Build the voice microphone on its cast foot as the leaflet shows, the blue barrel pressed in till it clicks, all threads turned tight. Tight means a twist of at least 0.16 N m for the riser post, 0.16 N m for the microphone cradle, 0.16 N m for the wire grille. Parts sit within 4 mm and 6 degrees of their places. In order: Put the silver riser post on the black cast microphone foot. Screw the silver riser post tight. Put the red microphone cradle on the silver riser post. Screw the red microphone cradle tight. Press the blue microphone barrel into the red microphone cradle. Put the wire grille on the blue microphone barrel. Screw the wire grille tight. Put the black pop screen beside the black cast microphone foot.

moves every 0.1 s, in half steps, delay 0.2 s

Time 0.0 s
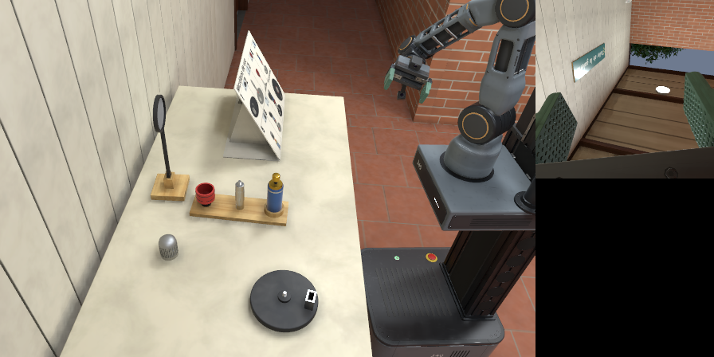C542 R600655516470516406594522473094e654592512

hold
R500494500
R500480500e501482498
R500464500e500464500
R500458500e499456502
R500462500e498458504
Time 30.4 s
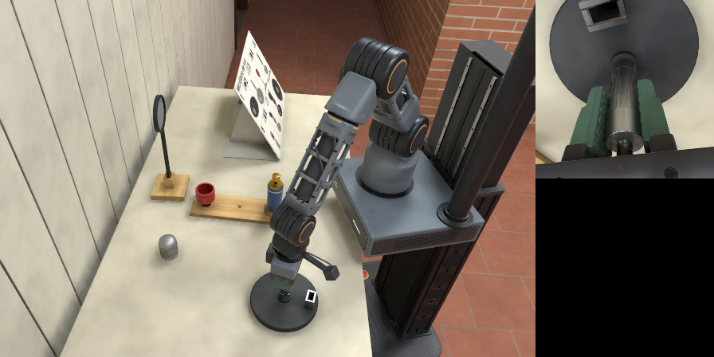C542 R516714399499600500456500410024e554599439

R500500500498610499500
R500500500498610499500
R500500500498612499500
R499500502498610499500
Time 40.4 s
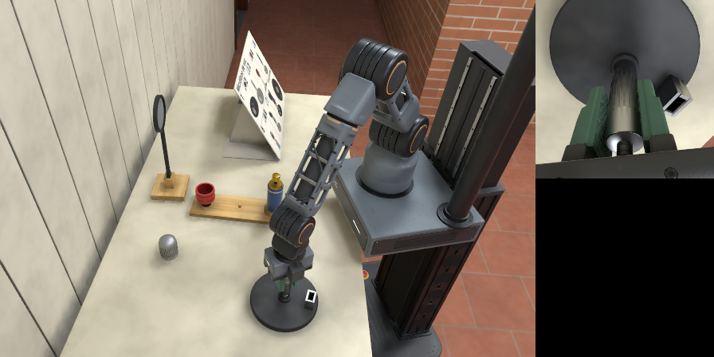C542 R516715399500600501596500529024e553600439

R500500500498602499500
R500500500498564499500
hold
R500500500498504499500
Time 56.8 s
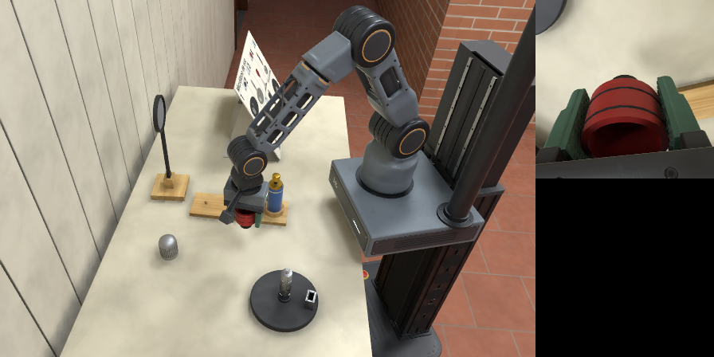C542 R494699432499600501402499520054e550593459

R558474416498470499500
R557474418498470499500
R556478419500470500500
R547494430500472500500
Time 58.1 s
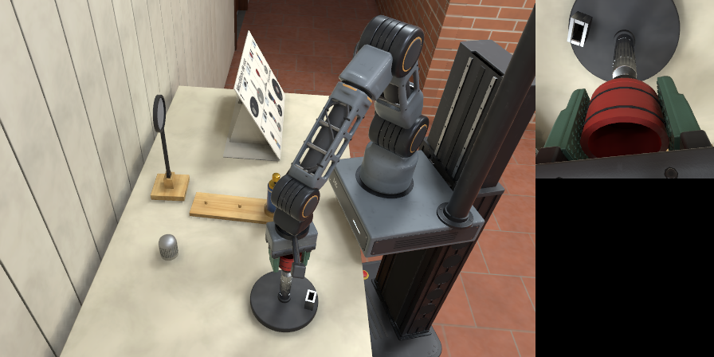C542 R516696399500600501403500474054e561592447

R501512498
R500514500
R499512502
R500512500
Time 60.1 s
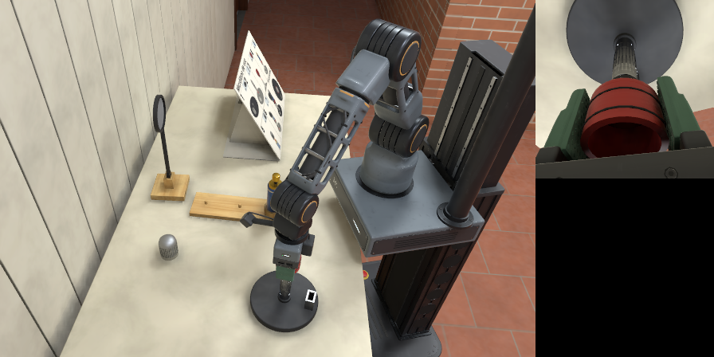C542 R516699399500600501534499594054e559593445

R500500500500606500500
R500500500500604500500
R500498500500604500500
R500498500498604499500
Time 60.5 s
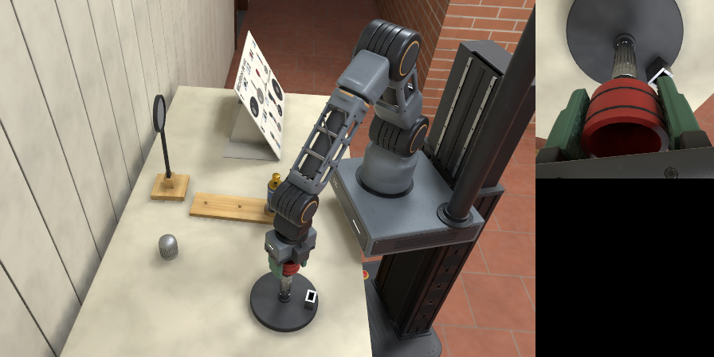C542 R516699399500600501591500542054e559593445

R500496500498604499500
R500496500500596500500
R500496500500560500500
hold
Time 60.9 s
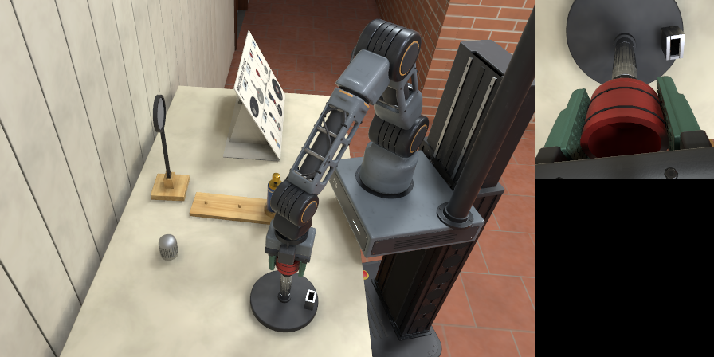C542 R516699399500600501594500467054e559593445

hold
hold
R500496500500500500511
hold
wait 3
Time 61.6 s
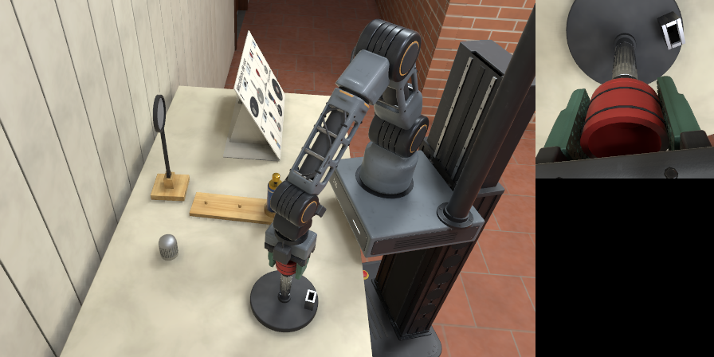C542 R516699399500600501587500451054e559593445

hold
R500500500500476500500
R500500500500432500500
R500500500500400500500
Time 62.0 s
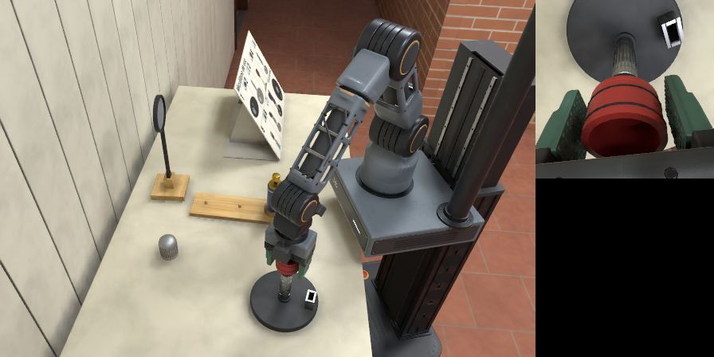C542 R516699399500600501587500451065e560593446

R500500500500390500500
R500500500500390500500
R500500503500390500500
R499500502500390500500
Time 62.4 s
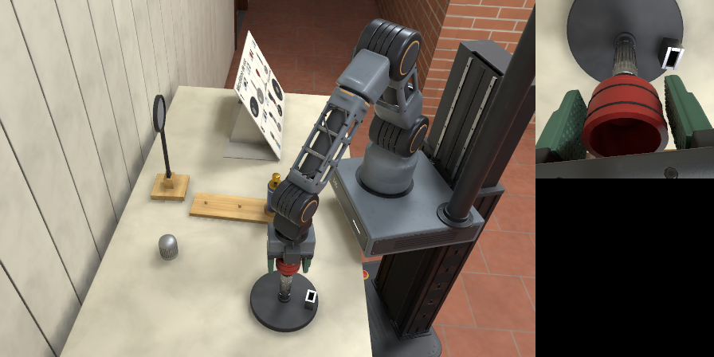C542 R516699399500600501599500514065e560593446

R500500500500390500500
R500500500500390500500
R500500500500388500500
R500500500500390500500
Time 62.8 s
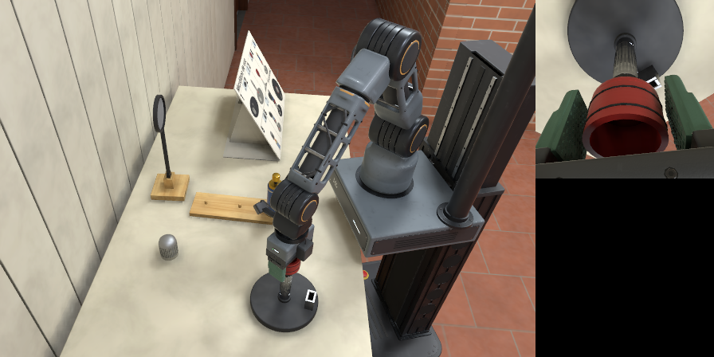C542 R516699399500600500557500582065e560593446

R500500500500390500500
R500500500500390500500
R500500500500390500500
R500500500500390500500
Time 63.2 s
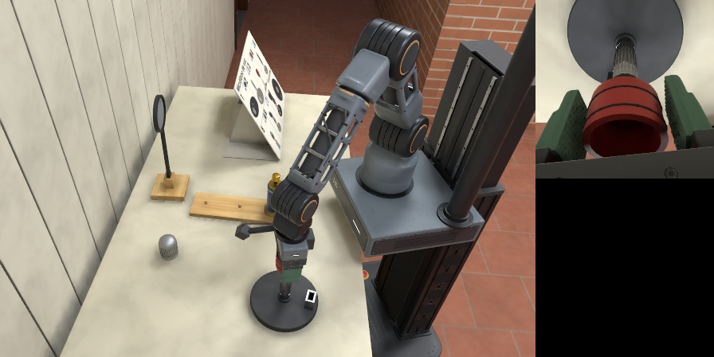C542 R516699399500600500477500597065e560593446

R500500500502388501500
R500500500500390503500
R500500500500390500500
R500500500500390500500
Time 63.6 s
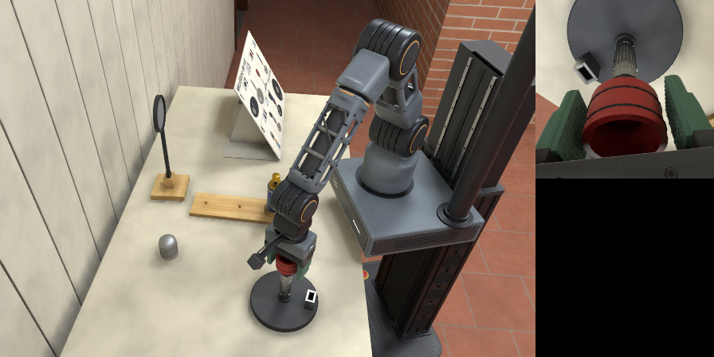C542 R516699399500600501412500548065e560593446

R500500500500390500500
R500500500500390500500
R500498500500390500500
R499500502500390500500
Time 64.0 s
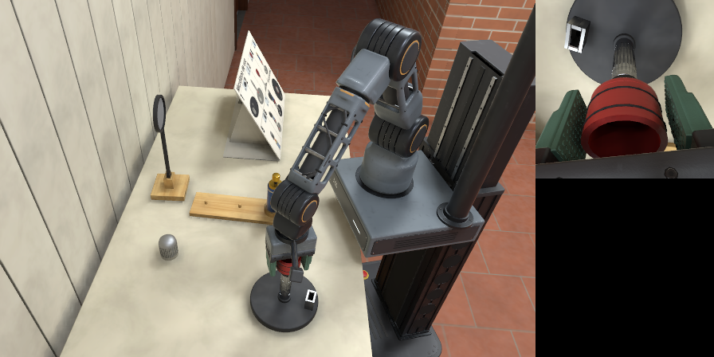C542 R516699399500600500406500467065e560593446

R500500500500390500500
R500500500500390500500
R500500500499390502500
R500500500499390502500
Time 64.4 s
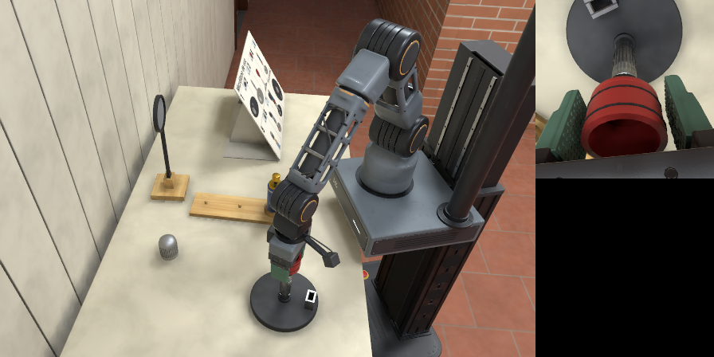C542 R516699399500600500461500408065e559593446

R500500500500390500500
R500500500500414500500
R500500500500458500500
hold
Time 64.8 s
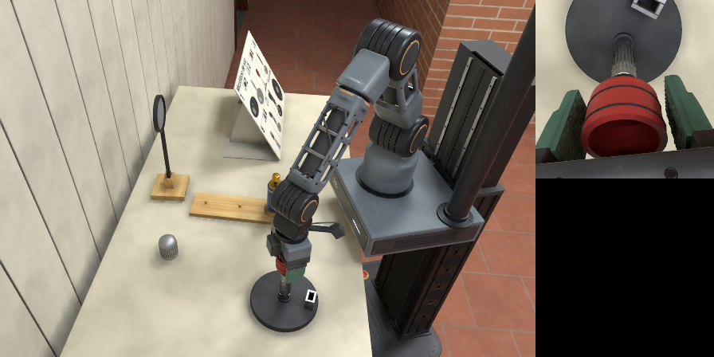C542 R516699399500600500542500409065e559593446

hold
R499500502500502500460
R499500502500500500460
R500500500500500500460
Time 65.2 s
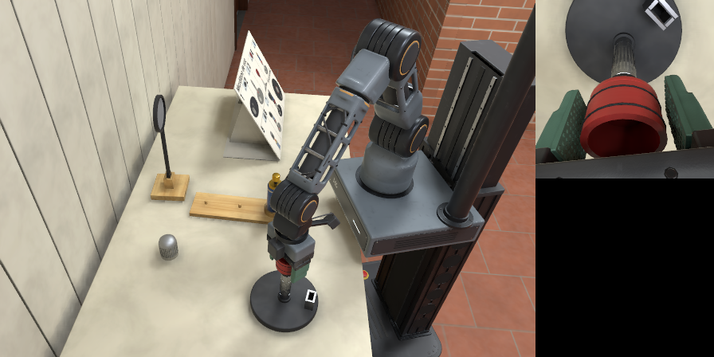C542 R516699399500600500558500419065e559593446

R500500500500500500460
R500500500500500500460
R500500500500500500490
R500500500500526500490
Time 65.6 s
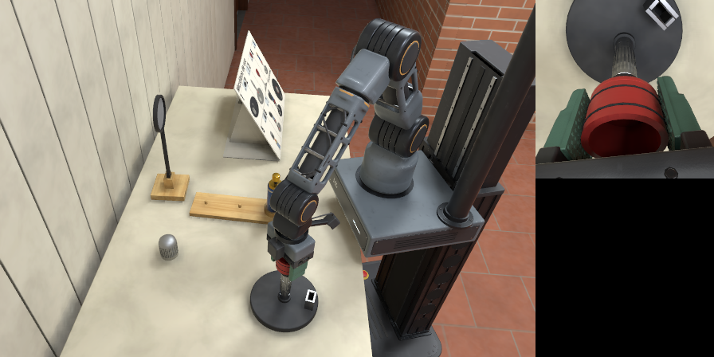C542 R516699399500600500558500419054e559593446

R500500500500570500490
R500500500500600500500
R500500500500608500500
R500500500500610500500
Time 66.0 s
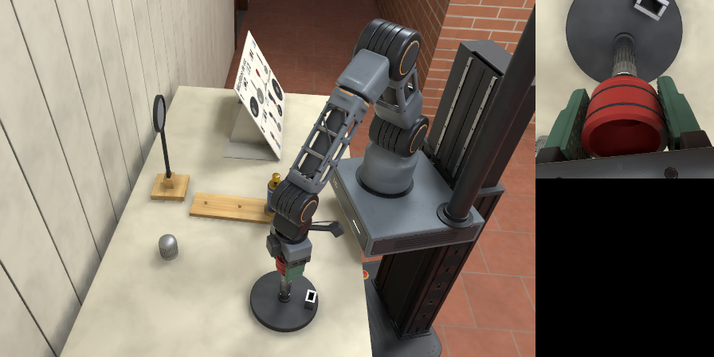C542 R516699399500600500527500404054e559593446

R500500500500610500500
R500500500500610500500
R500500500500610500500
R500500500498610499500
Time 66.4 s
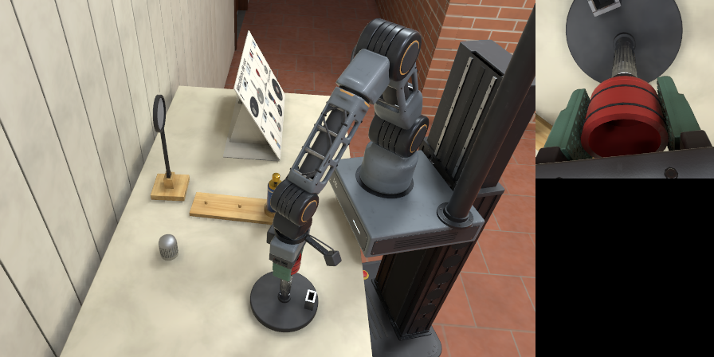C542 R516699399500600500447500415054e560593446

R500500500498612499500
R501500498500612500500
R501500498500610500500
R500500500498610499500
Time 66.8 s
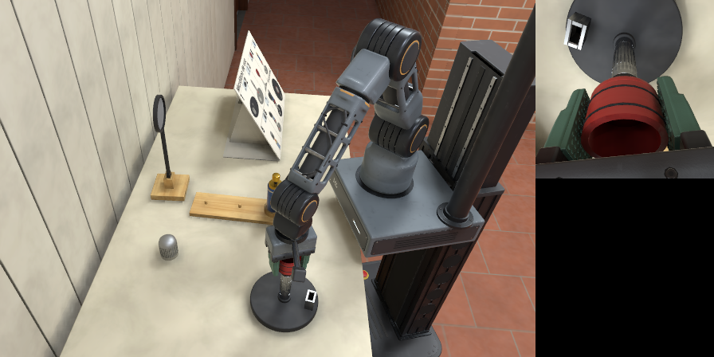C542 R516699399500600501401500483054e560593446

R498500499498610499500
R498500499500610500500
R498500499500612500500
R498500499497612500500
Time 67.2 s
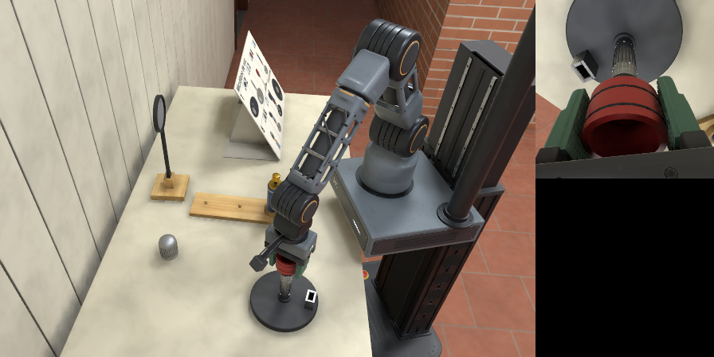C542 R516699399500600501421499561054e559593445

R498500499497610500500
R498500499500610500500
R498500499500610500500
R500500500499610502500
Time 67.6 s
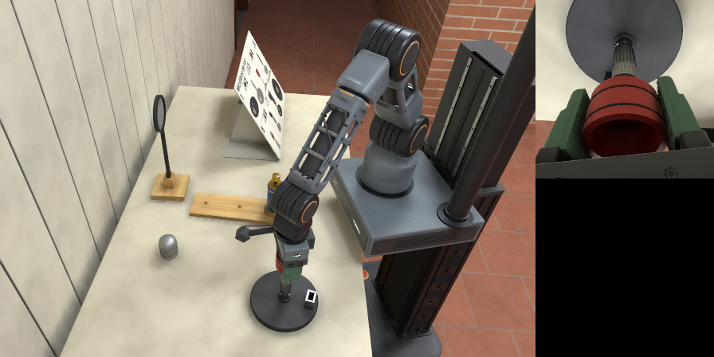C542 R516699399500600501492499600054e559593445

R500500500499612502500
R498500499500610500500
R499500502500610500500
R499500502499610502500
